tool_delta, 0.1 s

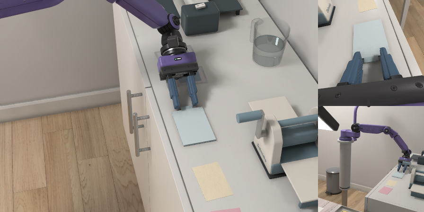R 56 847 904, 19 50 -85, -98 0 -22, 36. Camera 865, -1 69 72, 100 1 0

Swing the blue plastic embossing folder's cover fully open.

R500500500500500500497
